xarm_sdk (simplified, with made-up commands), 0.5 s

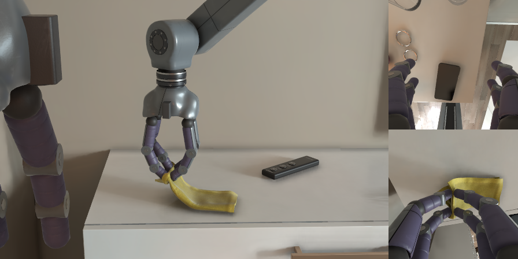R 509 -718 75, 0 -1 -100, -98 19 0, 0, tips 22 -9 176, 22 10 177, -22 9 176, -22 -11 177. L 617 -13 276, 0 0 -100, 0 -100 0, 151, tips 22 88 176, 22 -88 176, -22 -88 176, -22 88 176. Camera 513 212 444, -5 -95 -29, -100 5 1
right.set_servo_cartesian([509.5, -718.3, 74.8, -180.0, -0.3, -100.8])
right.set_gripper_position(0)
right.move_thumb(22.0, -9.4, 176.1)
right.move_index(22.1, 9.5, 176.6)
right.move_middle(-22.1, 8.8, 175.9)
right.move_ring(-22.1, -11.1, 177.1)
left.set_servo_cartesian([617.3, -13.2, 275.5, -180.0, 0.1, 0.0])
left.set_gripper_position(850)
left.move_thumb(22.1, 87.6, 175.9)
left.move_index(22.1, -87.6, 175.9)
left.move_middle(-22.1, -87.6, 175.9)
left.move_ring(-22.1, 87.7, 175.9)

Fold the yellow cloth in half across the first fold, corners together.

right.set_servo_cartesian([479.2, -714.1, 90.8, -171.3, -0.1, -100.7])
right.move_thumb(22.0, 19.5, 159.5)
right.move_index(22.1, -31.9, 150.1)
right.move_middle(-22.1, -30.9, 150.6)
right.move_ring(-22.1, 30.7, 150.4)
left.set_servo_cartesian([616.9, -13.3, 275.8, -180.0, 0.0, 0.0])
